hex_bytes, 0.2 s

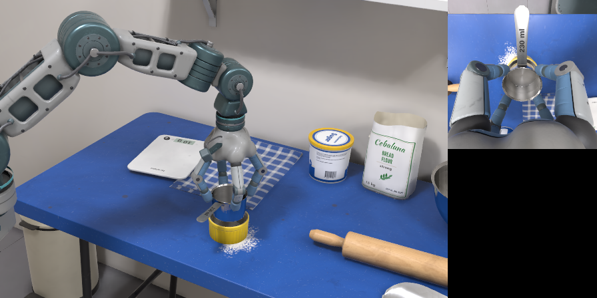R 20 690 1133, 0 100 0, -26 0 97, 73, tips 0 -46 157, 46 0 157, 0 46 157, -46 0 157. Camera 799, 1 46 89, 100 -1 0

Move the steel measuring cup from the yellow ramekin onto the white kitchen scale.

80B803789800800800A32800800800800800800800800800800800800
